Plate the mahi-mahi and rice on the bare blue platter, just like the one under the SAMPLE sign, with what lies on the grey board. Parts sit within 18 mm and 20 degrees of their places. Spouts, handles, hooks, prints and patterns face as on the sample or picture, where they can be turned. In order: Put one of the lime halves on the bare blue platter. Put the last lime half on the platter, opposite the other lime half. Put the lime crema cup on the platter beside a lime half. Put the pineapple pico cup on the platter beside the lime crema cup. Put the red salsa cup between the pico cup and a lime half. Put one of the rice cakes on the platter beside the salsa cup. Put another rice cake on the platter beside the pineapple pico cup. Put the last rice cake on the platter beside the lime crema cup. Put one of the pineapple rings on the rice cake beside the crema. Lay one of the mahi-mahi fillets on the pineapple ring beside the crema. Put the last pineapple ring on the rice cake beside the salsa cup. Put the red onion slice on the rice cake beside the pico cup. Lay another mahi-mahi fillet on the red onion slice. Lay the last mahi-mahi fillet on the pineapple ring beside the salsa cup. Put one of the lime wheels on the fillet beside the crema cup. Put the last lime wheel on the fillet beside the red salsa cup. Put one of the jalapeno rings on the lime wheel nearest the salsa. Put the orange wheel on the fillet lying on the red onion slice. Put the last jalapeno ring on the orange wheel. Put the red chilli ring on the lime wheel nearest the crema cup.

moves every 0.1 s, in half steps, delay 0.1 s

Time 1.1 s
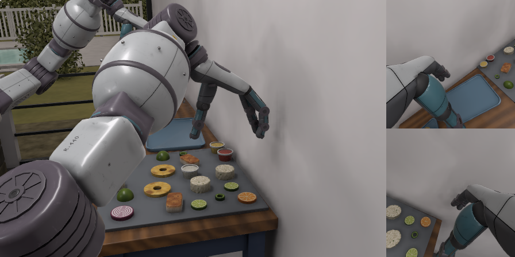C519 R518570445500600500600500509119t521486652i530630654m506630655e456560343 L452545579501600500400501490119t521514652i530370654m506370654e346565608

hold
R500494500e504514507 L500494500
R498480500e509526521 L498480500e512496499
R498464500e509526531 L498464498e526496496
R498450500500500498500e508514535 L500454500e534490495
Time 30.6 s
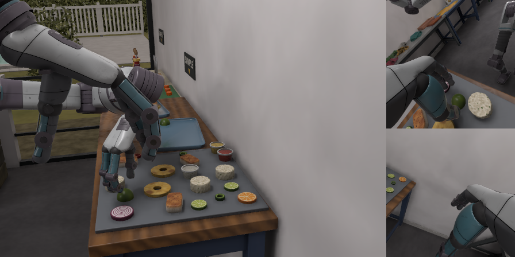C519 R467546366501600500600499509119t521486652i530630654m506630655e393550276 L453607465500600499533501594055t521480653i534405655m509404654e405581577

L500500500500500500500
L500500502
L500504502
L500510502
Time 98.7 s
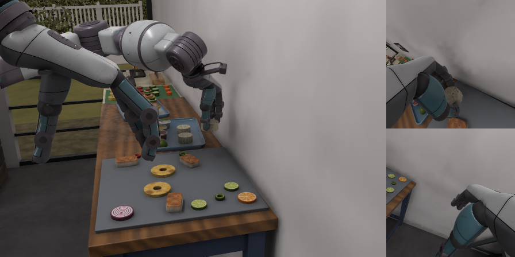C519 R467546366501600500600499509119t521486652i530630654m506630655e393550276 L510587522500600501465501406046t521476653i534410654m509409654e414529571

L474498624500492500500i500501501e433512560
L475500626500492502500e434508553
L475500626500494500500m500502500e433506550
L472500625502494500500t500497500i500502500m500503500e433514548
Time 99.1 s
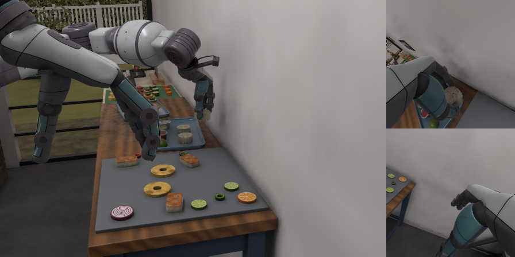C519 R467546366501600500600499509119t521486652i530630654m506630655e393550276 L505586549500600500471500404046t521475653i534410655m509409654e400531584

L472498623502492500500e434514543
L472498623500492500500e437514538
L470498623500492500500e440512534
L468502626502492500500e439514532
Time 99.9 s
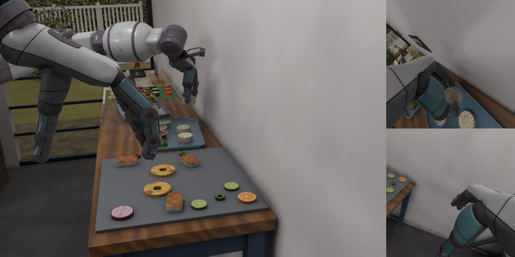C519 R467546366501600500600499509119t521486652i530630654m506630655e393550276 L492588602500600500480500402044t522475653i534411655m509410655e374537599

L489572552
L493574526502498500500e490518502
L496562511e498512502
L498542502
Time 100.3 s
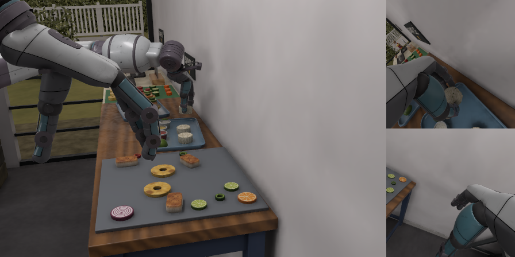C519 R467546366501600500600499509119t521486652i530630654m506630655e393550276 L489603615499600500483500401043t522475653i534411655m509410655e370543602

L500528498
L502512498
hold
L500500500
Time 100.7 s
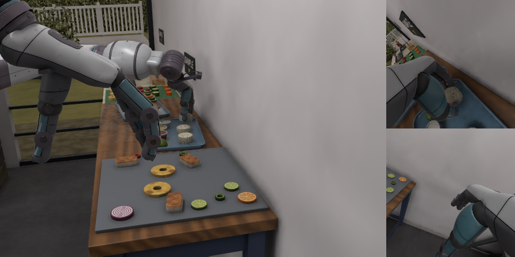C519 R467546366501600500600499509119t521486652i530630654m506630655e393550276 L489610615500600501484501401043t522474653i534411655m509411655e370545602

hold
hold
L500508498
L501516496
L502518498
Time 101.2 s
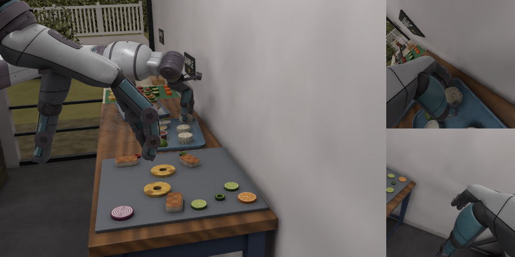C519 R467546366501600500600499509119t521486652i530630654m506630655e393550276 L489611615500600501484501401043t522474653i534411655m509411654e370545602

L502514500t500498500i500501500
L500508500t500499500m500501500
Lt500501500i500499500m500499500
hold
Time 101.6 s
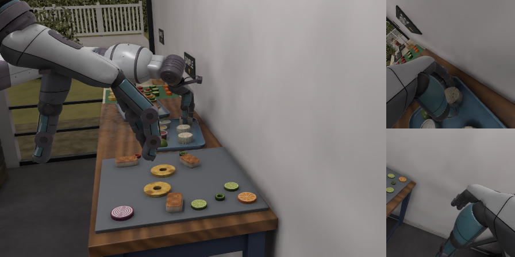C519 R467546366501600500600499509119t521486652i530630654m506630655e393550276 L489614615500600501484501401044t522475653i534411655m509411655e371546601

Lt500501500i500498500m500499500
Lt500501500i500498500m500499500
Lt500503500i500497500m500497500
Lt500507500i500492500m500493500
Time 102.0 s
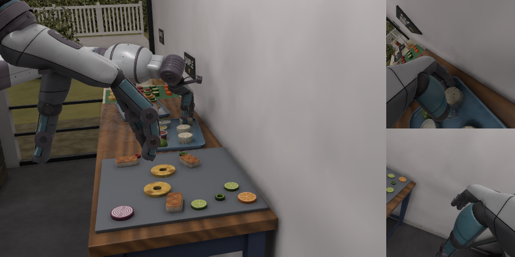C519 R467546366501600500600499509119t521486652i530630654m506630655e393550276 L489614615500600501484501401047t521476653i534409655m509409655e370546601

Lt500507501i500492500m500493500
hold
Lt500499500i500501500m500501500
L500496500t500501500i500499500m500498500
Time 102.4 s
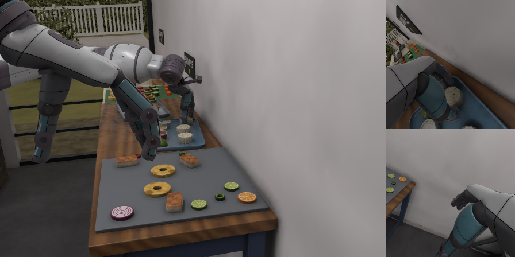C519 R467546366501600500600499509119t521486652i530630654m506630655e393550276 L489614615500600501484501401062t521484654i534401655m509401655e370546601

L500486500t500504500i500495500m500494500
L500468498t500509500i500491500m500491500
L500452498t500510500i500490500m500490500
L498434492500502500500e494480501
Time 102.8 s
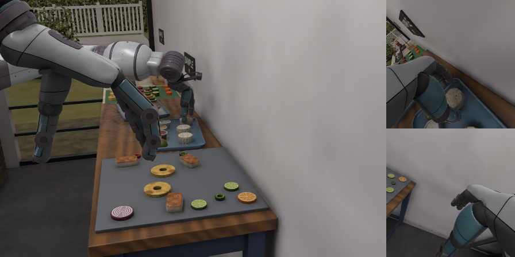C519 R467546366501600500600499509119t521486652i530630654m506630655e393550276 L489609615500600501484501401074t521489653i534395655m509395655e370545602

L498420482500504500500t500504500e494474499
L496414456500508500500e494472499
L490424424500512500500e498476498
L488442398500512500500
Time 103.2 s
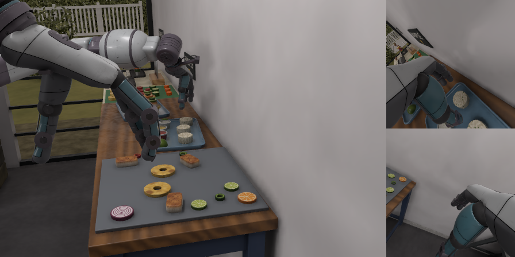C519 R467546366501600500600499509119t521486652i530630654m506630655e393550276 L488593608500600501479501402084t521494653i534390655m509390655e369541602

L486468382500512500500
L485490374498514502500
L484500372498514502500e521490491
L484504372498514502500e528484488
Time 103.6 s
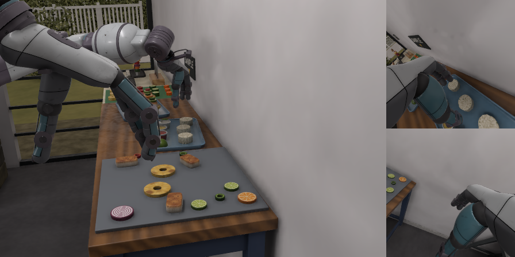C519 R467546366501600500600499509119t521486652i530630654m506630655e393550276 L485586583501600501470501405084t521494653i534390655m509390655e369539601

L484502372498514502500e535486484
L484504372498512502500e539490483
L486502372498512500500e548490477
L486502372498514500500e550484475
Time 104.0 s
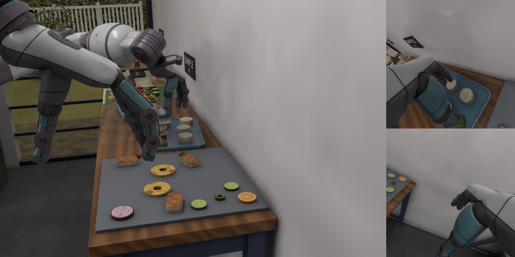C519 R467546366501600500600499509119t521486652i530630654m506630655e393550276 L482586557501600501461502408084t521494653i534390655m509390655e376536598

L484504372498514502500e559488469
L484502372498514502500e560486466
L484504370498514502500e567484459
L485514374498512500500e568490456
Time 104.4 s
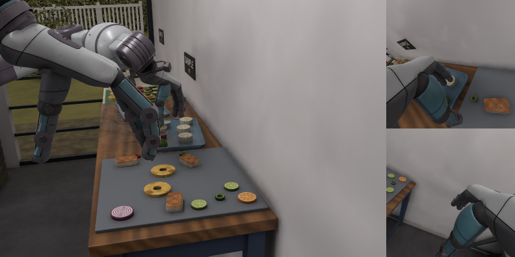C519 R467546366501600500600499509119t521486652i530630654m506630655e393550276 L478587530501600501452502412084t521494653i534390655m509390655e388533592

L486532380498512500500e571492450
L488556400498512502500e560484454
L490574428498510502500e545492463
L493576459498506500500
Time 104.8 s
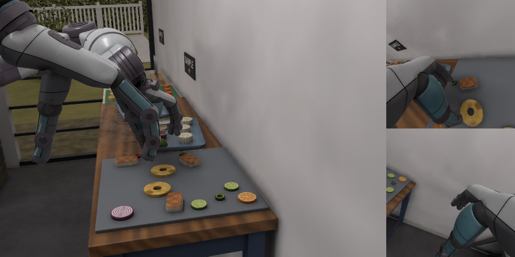C519 R467546366501600500600499509119t521486652i530630654m506630655e393550276 L476595506500600501445501417084t521494653i534390655m509390655e402530582

L496570480
L501554494
L500540498
L500522500
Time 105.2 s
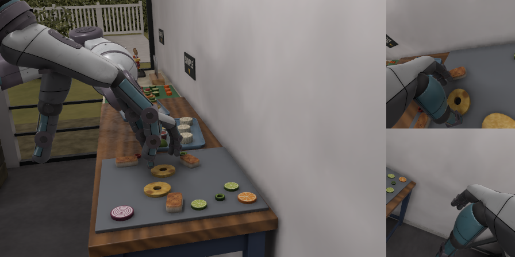C519 R467546366501600500600499509119t521486652i530630654m506630655e393551276 L475609502500600501443501418084t521494653i534390655m509390655e407534579

L500508500
hold
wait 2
L500504500
L502508500
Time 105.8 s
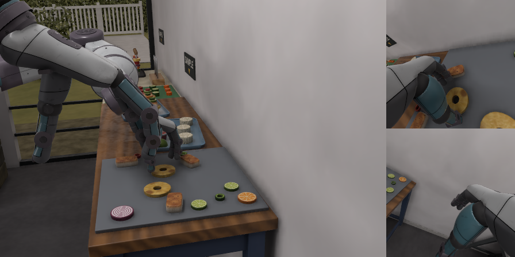C519 R467546366501600500600499509119t521486652i530630654m506630655e393551276 L475611502500600500443500418084t521494653i534390655m509390655e407536579

L502512502e502496498
L502510502e502496498
L502508500
L500510500
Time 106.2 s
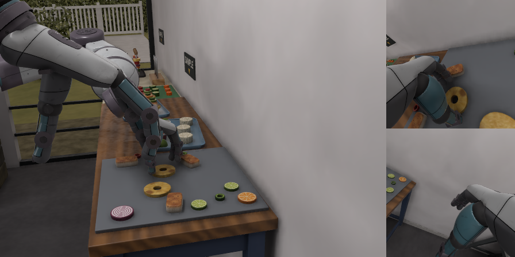C519 R467546366501600500600499509119t521486652i530630654m506630655e393551276 L475613502500600500443500418084t521494653i534390655m509390655e408536579

L500510500
L500510500
L500510500
L500510500
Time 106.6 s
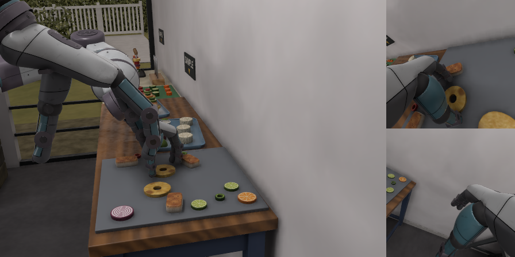C519 R467546366501600500600499509119t521486652i530630654m506630655e394551276 L475615502500600500443500418084t521494653i534390655m509390655e408537579

hold
L500504500
L500504500
L500504500
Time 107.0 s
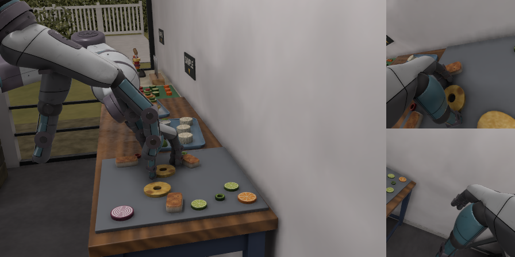C519 R467546366501600500600499509119t521486652i530630654m506630655e394551276 L476616502500600500443501418084t521494653i534390655m509390655e408538579

L500500500
hold
Lm499500500
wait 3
L500504500
L500506500t500499500m500502500
Lt500496500i500504500m501505500
Lt500492500i500507500m501509500
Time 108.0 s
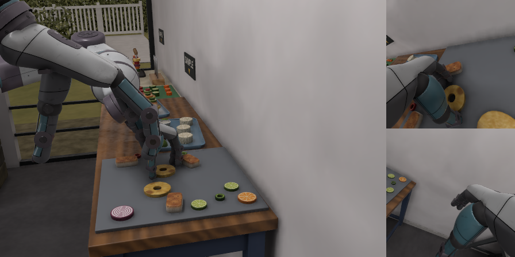C519 R467546366501600500600499509119t521486652i530630654m506630655e394551276 L476616502500600500443500418084t521495653i534390655m509390655e408538579

Lt500490500i500509500m500505500
Lt500496500i500504500m500505500
Lt500496500i500504500m500504500
Lt501496500
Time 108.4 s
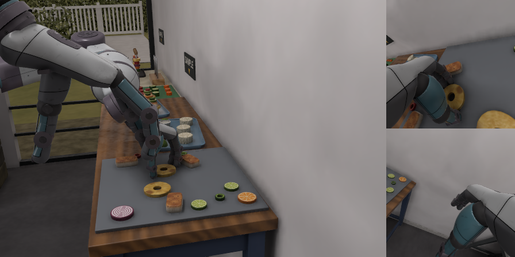C519 R467546366501600500600499509119t521486652i530630654m506630655e394551276 L475616502500600500443500418072t521490653i534398655m509397655e408538579

hold
Lt501500500i499500500
Lt500498500i500501500
hold
L500502500t500497500m500502500
L500496500
L500490500
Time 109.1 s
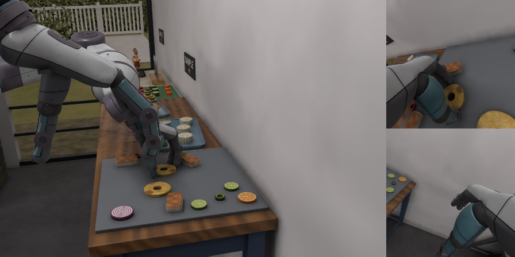C519 R467546366501600500600499509119t521486652i530630654m506630655e394551276 L475616502500600500443500418069t521489653i534399655m509399655e408538579

L500484500i500502500m500502500
L500478500
L500470500t500497500
L500462500m500503499
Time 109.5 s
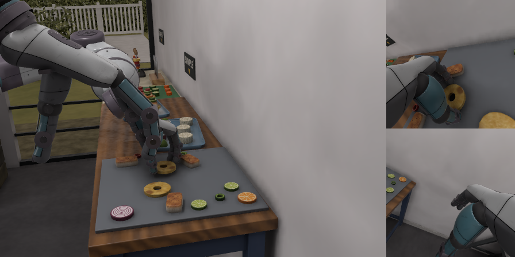C519 R467546366501600500600499509119t521486652i530630654m506630655e394551276 L475612502500600500443500418068t521488653i534400655m509400655e408537579

L500462500e494478501
L500476500
L500490500
hold
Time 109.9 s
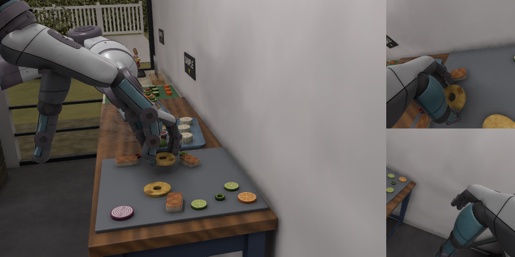C519 R467546366501600500600499509119t521486652i530630654m506630655e394551276 L475606502500600500443500418067t521488653i534401655m509401654e407534579

hold
L500486502
L501470504
L500452510500496500500
L502440520500494500500e481470508
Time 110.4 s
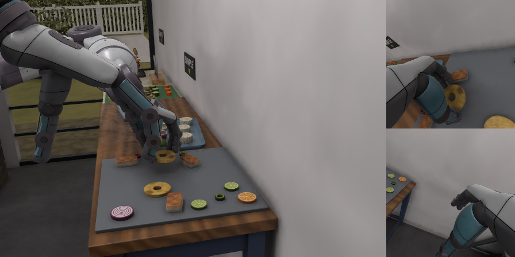C519 R467546366501600500600499509119t521486652i530630654m506630655e394551276 L476603503500600500443501418067t521488653i534401655m509401654e406533579

L506436546500490500500
L508438572500486500500
L512456600500484500500
L514476620502484500500e440506542
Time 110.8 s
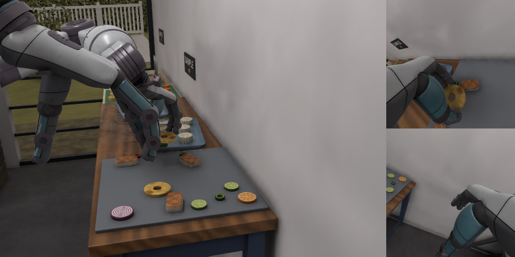C519 R467546366501600500600499509119t521486652i530630654m506630655e394551276 L476590511500600500449500414067t521488653i534401655m509401654e399528583

L513492626502484500500e436508543
L515498626500484500500e439510538
L515500626500484500500e442518535
L515500626502484500500e449518530
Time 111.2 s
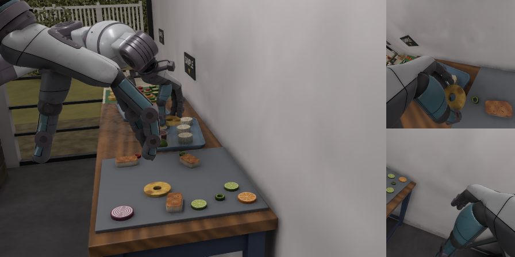C519 R467546366501600500600499509119t521486652i530630654m506630655e393551276 L479587538500600500460500408067t521488653i534401655m509401654e386530592

L515500626502484500500e456518524
L515500626502484500500e460516521
L513500626502486500500e461512519
L515498626502486498500e467510516
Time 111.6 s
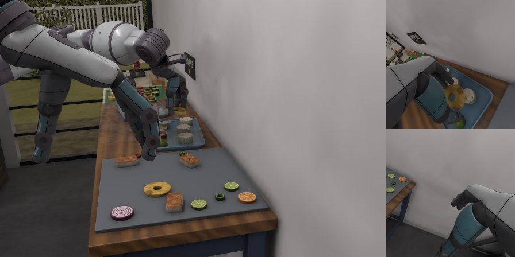C519 R467546366501600500600499509119t521486652i530630654m506630655e394551276 L483587565499600500471500404067t521488653i534401655m509401654e376534598

L515500626502484498500e474510512
L515502626502484500500e483510508
L517512623502484500500e491508504
L516524617502486500500e495512503
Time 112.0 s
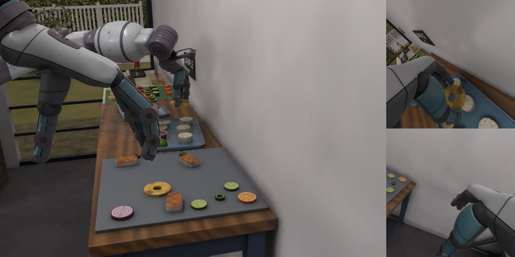C519 R467546366501600500600499509119t521486652i530630654m506630655e393551276 L485587592500600500482500402067t521488653i534401655m509401654e371536600

L513544597503488497500e500514502
L510560572503492497500
L505564542
L504558518502498500500
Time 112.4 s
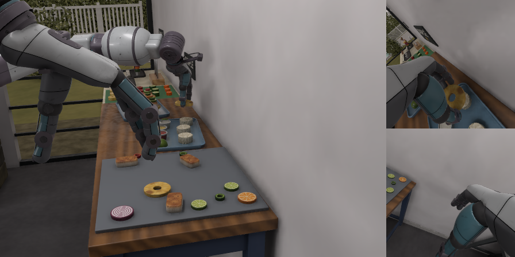C519 R467546366501600500600499509119t521486652i530630654m506630655e394551276 L488595613500600500491500400067t521488653i534401655m509401654e371538601

L502544502
L502530498
L500514498
hold
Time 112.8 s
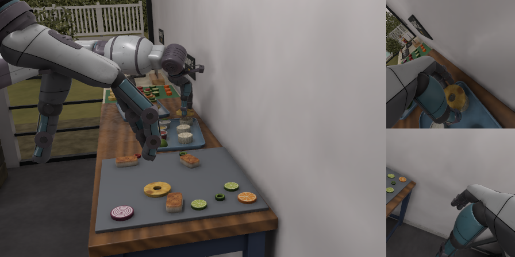C519 R467546366501600500600499509119t521486652i530630654m506630655e394551276 L488605615500600501492501400067t521488653i534401655m509401654e372542601

hold
Re491488496 L502508500e502490500
L502516500
L502516500
